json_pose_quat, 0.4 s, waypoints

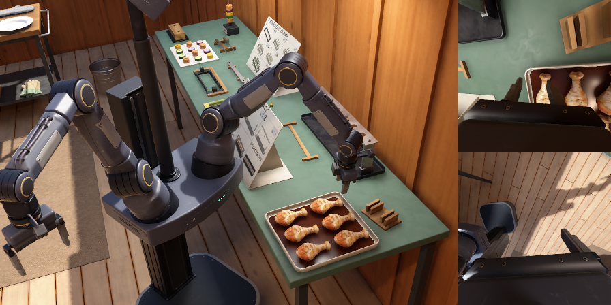R 202 -560 397, 0 0 -100, 0 -100 0, 110. L 450 407 94, -16 13 -98, 74 -63 -21, 50. Base. Camera 1112 -782 1247, -58 56 -59, 73 68 -8
{"right": {"position": [0.202, -0.560, 0.397], "rotation": [0.000, -1.000, 0.000, 0.001], "gripper": 0.110}, "left": {"position": [0.450, 0.407, 0.094], "rotation": [0.094, -0.903, -0.417, 0.044], "gripper": 0.050}, "base": [0.000, 0.000, 0.000]}

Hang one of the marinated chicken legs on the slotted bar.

{"right": {"rotation": [0.001, -1.000, 0.000, 0.001]}, "left": {"position": [0.467, 0.383, 0.077], "rotation": [0.100, -0.870, -0.480, 0.055]}}
